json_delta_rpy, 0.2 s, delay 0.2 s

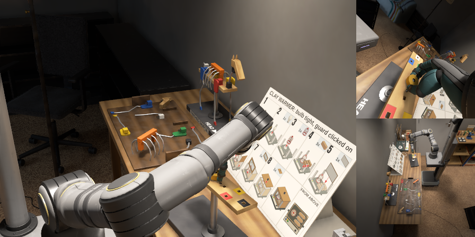R 402 32 204, -4 1 -100, -2 100 1, 20, tips 12 24 104, 21 57 105, 5 55 104. Base. Camera 39 -729 761, 30 85 -44, 94 -33 0

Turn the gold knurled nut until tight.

{"arm": {"position": {"x": -0.1, "y": -0.4, "z": 1.0}, "rotation": {"roll": -0.8, "pitch": 0.0, "yaw": -22.0}, "grip": 0.07, "thumb": {"thumb_x": -0.1, "thumb_y": -1.9, "thumb_z": 0.6}, "middle": {"middle_x": 0.2, "middle_y": 1.0, "middle_z": 0.1}}}
